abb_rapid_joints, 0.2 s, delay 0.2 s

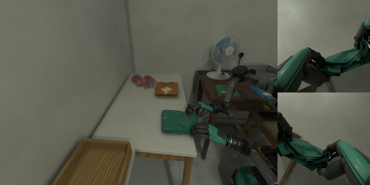R joints 108 75 -113 135 -40 -53 126, 590 -159 2, 78 31 -55, 58 0 82, 28, tips 15 26 124, 21 68 126, 4 69 126, -13 67 122, -28 69 109. L joints 100 36 -105 125 -32 -81 113, 587 -21 4, 82 -30 -49, -51 -1 -86, 25, tips 16 -28 124, 21 -67 125, 4 -68 126, -13 -67 122, -28 -68 109. Torso joints 68. Base. Camera 732 543 553, 20 -85 -48, -98 -19 -9
T_ROB_R: MoveAbsJ [108.2,75.3,-112.8,135.0,-39.6,-52.7,125.7], vmax, fine, tool0;
T_ROB_R: g_MoveTo 28.1;
T_ROB_R: Set_thumb [15.1,25.8,124.2];
T_ROB_R: Set_index [21.1,68.4,125.6];
T_ROB_R: Set_middle [4.1,69.4,126.0];
T_ROB_R: Set_ring [-12.7,67.0,121.6];
T_ROB_R: Set_little [-27.9,69.2,109.2];
T_ROB_L: MoveAbsJ [99.9,35.7,-105.4,124.6,-31.8,-81.2,113.2], vmax, fine, tool0;
T_ROB_L: g_MoveTo 25.3;
T_ROB_L: Set_thumb [15.5,-27.5,124.5];
T_ROB_L: Set_index [21.0,-67.4,125.3];
T_ROB_L: Set_middle [4.1,-68.2,125.6];
T_ROB_L: Set_ring [-12.9,-66.5,121.9];
T_ROB_L: Set_little [-27.9,-68.5,109.4];
Set_torso [67.7];
Set_base [0.0,0.0,0.0];

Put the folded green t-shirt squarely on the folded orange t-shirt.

T_ROB_R: MoveAbsJ [108.4,75.9,-112.6,135.9,-38.9,-52.5,125.1], vmax, fine, tool0;
T_ROB_R: g_MoveTo 15.3;
T_ROB_R: Set_thumb [15.2,31.8,124.2];
T_ROB_R: Set_index [21.1,60.4,125.7];
T_ROB_R: Set_middle [4.1,62.0,125.2];
T_ROB_R: Set_ring [-12.7,61.5,121.6];
T_ROB_R: Set_little [-27.9,63.7,109.2];
T_ROB_L: MoveAbsJ [101.1,35.8,-105.5,125.4,-29.9,-81.5,113.1], vmax, fine, tool0;
T_ROB_L: g_MoveTo 0.0;
T_ROB_L: Set_thumb [17.0,-48.0,118.3];
T_ROB_L: Set_index [20.5,-55.8,122.9];
T_ROB_L: Set_middle [4.1,-60.5,123.8];
T_ROB_L: Set_ring [-12.9,-60.4,122.0];
T_ROB_L: Set_little [-27.9,-62.5,109.4];
Set_base [0.1,0.0,0.0];
